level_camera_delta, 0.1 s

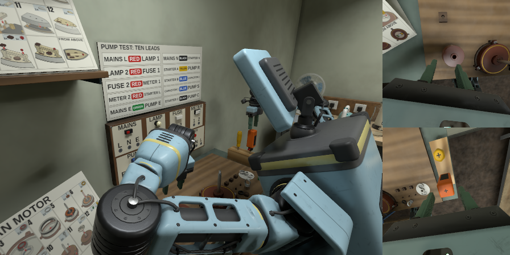R 367 399 1176, 2 100 -1, 67 -1 74, 59. L -59 432 610, -14 97 21, 84 0 54, 45. Base. Camera 651, 0 33 94, 100 -1 0

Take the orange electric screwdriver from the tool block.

R500515498500501500500 L500500500 B500500500
